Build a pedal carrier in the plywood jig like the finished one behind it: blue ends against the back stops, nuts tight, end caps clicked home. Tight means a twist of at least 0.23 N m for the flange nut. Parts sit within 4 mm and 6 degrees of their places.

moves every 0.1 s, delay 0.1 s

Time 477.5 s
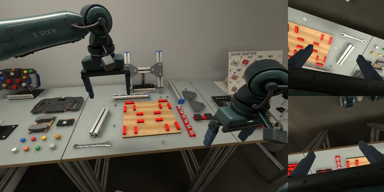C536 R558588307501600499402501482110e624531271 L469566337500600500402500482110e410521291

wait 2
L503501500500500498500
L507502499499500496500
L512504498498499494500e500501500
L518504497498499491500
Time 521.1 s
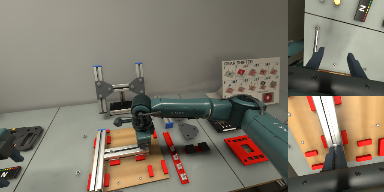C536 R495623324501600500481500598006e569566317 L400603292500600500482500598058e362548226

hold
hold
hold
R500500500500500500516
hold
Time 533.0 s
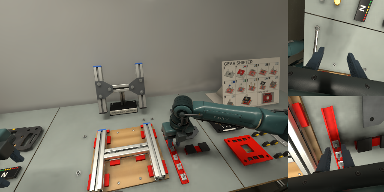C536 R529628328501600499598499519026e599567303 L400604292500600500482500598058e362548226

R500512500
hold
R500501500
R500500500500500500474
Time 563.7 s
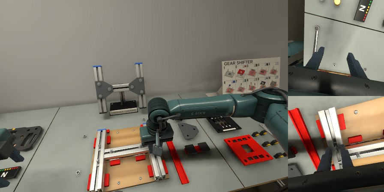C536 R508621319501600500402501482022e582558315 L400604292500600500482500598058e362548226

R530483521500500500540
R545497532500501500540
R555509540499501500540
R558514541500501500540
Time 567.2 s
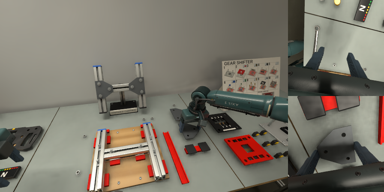C536 R556633353501600499401501483086e605556301 L400603292500600500482500598058e362548226

R489471496
R472467490
R454470484
R442479479
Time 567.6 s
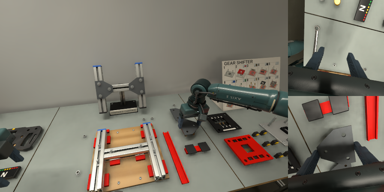C536 R550622351501600499401501483086e604553302 L400603292500600500482500598058e362548226

R438488477
R437494477
R436497477e459501524
R436498477500499501500
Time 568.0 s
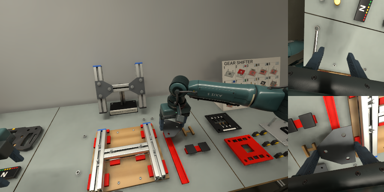C536 R525616342501600499401501483086e592553311 L400603292500600500482500598058e362548226

R436498476
R436498476
R436498476
R436498477
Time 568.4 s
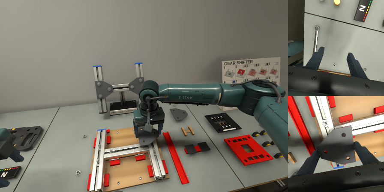C536 R498616332501600500402501482086e571554319 L400603292500600500482500598058e362548226

R436498477500499500500
R438498478
R442499479
R456504484
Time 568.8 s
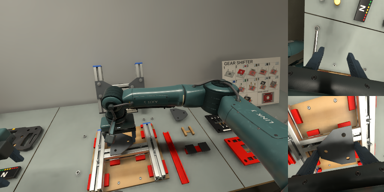C536 R472615323502600499402501482086e546556321 L400603292500600500482500598058e362548226

R472510490
R488509496
hold
R500500500
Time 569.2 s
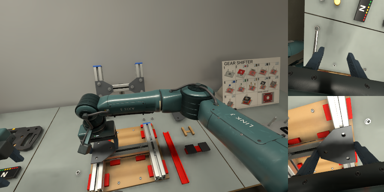C536 R459618318501600500402501482086e533557319 L400603292500600500482500598058e362548226

hold
hold
R500502500
R500506500
R500508500
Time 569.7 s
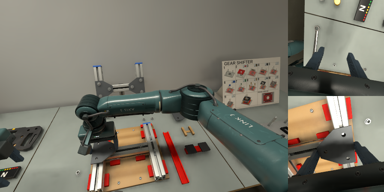C536 R458619318501600500402501482086e532558319 L400603292500600500482500598058e362548226

R500508500
R501508501
R501509501
hold
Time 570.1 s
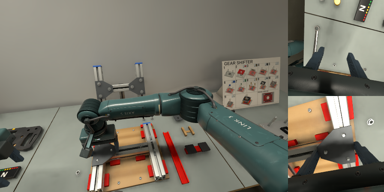C536 R458622318501600500402501481086e532559318 L400603292500600500482500598058e362548226

hold
R500499500
hold
R500500500500499500514
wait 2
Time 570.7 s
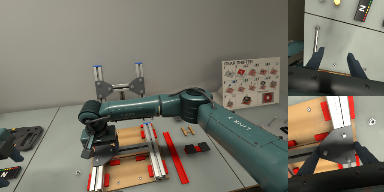C536 R458624318501600500402501481088e532560318 L400603292500600500482500598058e362548226

hold
hold
R500496500
R501491501500502500503
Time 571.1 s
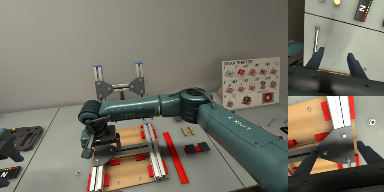C536 R458624318501600500402501481100e532560318 L400603292500600500482500598058e362548226

R506484506500507500500
R514479514500515500500
R528484529500531500500
R541493541499546500500
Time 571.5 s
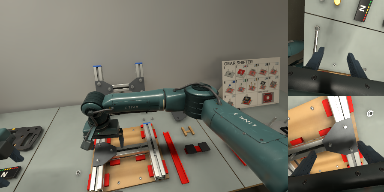C536 R462617322501600500400501496103e535557320 L400603292500600500482500598058e362548226

R548501548499554500500
R550505549500555500500
R551507547501556500500
R553506545500556500500
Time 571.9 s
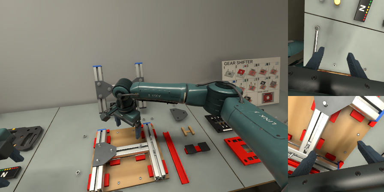C536 R482617342500600499426501567103e552557321 L400603292500600500482500598058e362548226

R555506542500556500500
R557506540500556500500
R558506537500555499500
R559506536500555499500
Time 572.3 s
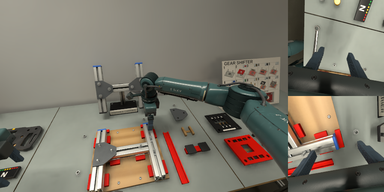C536 R506620359500600499498501600103e567558320 L400603292500600500482500598058e362548226

R560506534500556499500
R560506533500556500500
R560506532500555500500
R558506530500552499500
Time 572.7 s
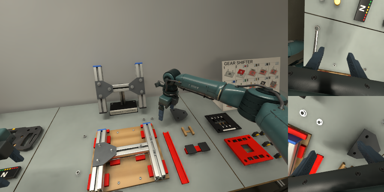C536 R531623373500600499571501571103e577559317 L400603292500600500482500598058e362548226

R549505524501543499500
R536503517501532499500
R519501509500518500500
R506500504500506500500
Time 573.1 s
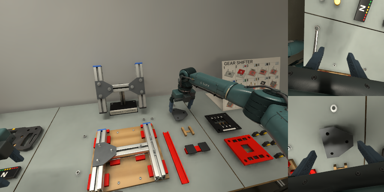C536 R548624381501600499597499525103e581560315 L400603292500600500482500598058e362548226

hold
R499500500
hold
hold
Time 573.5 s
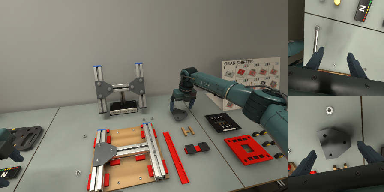C536 R550625382501600499598499519103e581560316 L400603292500600500482500598058e362548226

hold
R499500500
hold
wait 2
R500509499
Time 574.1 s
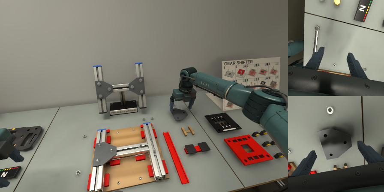C536 R550625382501600499598499520103e580560316 L400603292500600500482500598058e362548226

R501517499500501500500
R501521500
R501518500500501500500
R500512500
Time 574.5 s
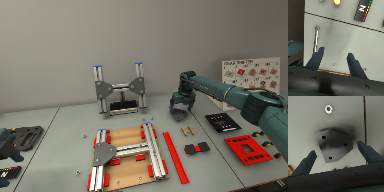C536 R550630382501600499598499519103e579562315 L400603292500600500482500598058e362548226

hold
R500501500
hold
R500500500500500500460
R500500500500500500460
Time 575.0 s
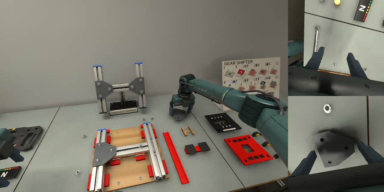C536 R550633382501600499598499518103e579563315 L400603292500600500482500598058e362548226

R500500500500500500460
R500500500500500500460
R500500500500500500490
R500500500500500500490
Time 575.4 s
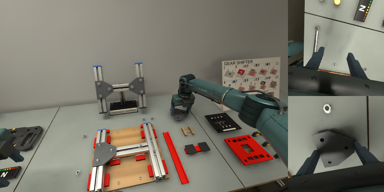C536 R550633382501600499598499518086e579563315 L400603292500600500482500598058e362548226

R500500500500500500490
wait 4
R500495500
R500491498500498500500
R501489486500488500500
R502491470500475500500
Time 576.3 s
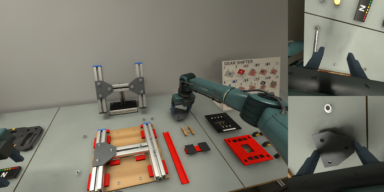C536 R550631381501600499598499521086e580563315 L400603292500600500482500598058e362548226

R504491454500461500500
R504490443500451500500
R503490437499446500500
R500490437499445500500
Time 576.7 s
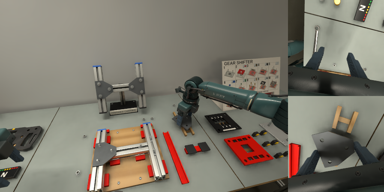C536 R551627362502600500570499572086e596560307 L400603292500600500482500598058e362548226

R494490443499444500500
R487490449499444500500
R479490457499444500500
R471490463499444500500e497495504
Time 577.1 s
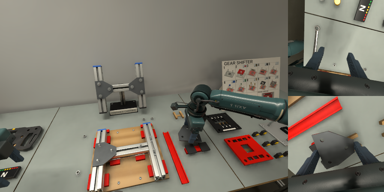C536 R548623339501600500497500600086e608557297 L400603292500600500482500598058e362548226

R461489472499444500500e485496516
R452489479500445500500e475499524
R444490486500445500500e463502531
R439490492500445500500e453500534
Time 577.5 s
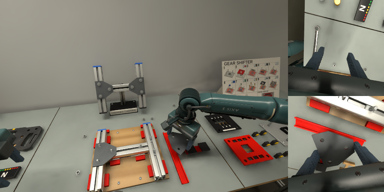C536 R531619328501600500426501567086e603557302 L400604292500600500482500598058e362548226

R437490495499445500500
R440491495500449500500
R454499496500461501500
R471507498500475501500
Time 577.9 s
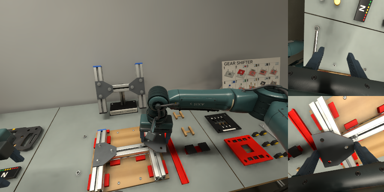C536 R506616326501600500400501498086e582557315 L400604292500600500482500598058e362548226

R487507499500487500500
R496502500
hold
hold
